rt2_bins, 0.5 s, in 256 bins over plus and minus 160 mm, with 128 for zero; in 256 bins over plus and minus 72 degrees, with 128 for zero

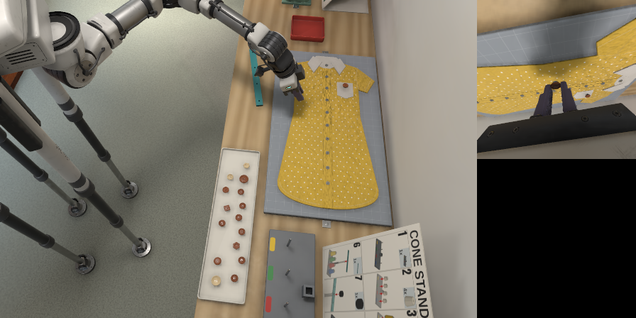R 869 -136 84, 43 -18 -88, 37 93 -1, 18. Base. Camera 438 -766 984, 16 46 -88, 94 -33 0

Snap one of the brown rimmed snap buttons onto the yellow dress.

0 208 171 121 128 127 137 254 128 128 128
